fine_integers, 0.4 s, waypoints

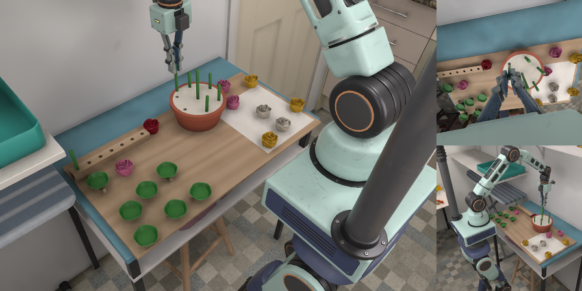R 591 -1 984, -1 -1 -100, 11 -99 1, 8. Base. Camera -146 531 1586, 50 -49 -72, -67 -74 3
59075,-143,98422,31311,1770,-122,828,0,0,0

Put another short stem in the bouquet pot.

59102,-141,95833,31309,1773,-84,48,-11,-5,0
